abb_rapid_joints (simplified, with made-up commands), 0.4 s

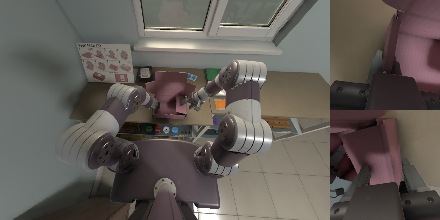R joints 6 16 44 94 52 36 -50, 423 -123 90, 7 46 -88, -2 -88 -47, 65. L joints -16 -3 88 69 -88 7 102, 448 105 23, 44 0 -90, -2 -100 -1, 13. Torso joints 653. Base. Camera 8 3 751, 49 2 -87, 5 -100 0
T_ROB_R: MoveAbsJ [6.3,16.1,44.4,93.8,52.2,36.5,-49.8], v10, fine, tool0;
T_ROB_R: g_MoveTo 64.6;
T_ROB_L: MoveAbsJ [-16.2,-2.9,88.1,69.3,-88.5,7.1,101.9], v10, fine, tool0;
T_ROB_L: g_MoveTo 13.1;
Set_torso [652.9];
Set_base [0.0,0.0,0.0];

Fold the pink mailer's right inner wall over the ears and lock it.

T_ROB_R: MoveAbsJ [6.1,17.1,44.7,93.1,52.2,36.2,-50.4], v20, fine, tool0;
T_ROB_R: g_MoveTo 22.7;
T_ROB_L: MoveAbsJ [-16.5,-3.1,88.5,68.9,-88.5,7.6,102.1], v10, fine, tool0;
T_ROB_L: g_MoveTo 7.1;
Set_base [0.0,-0.1,0.0];
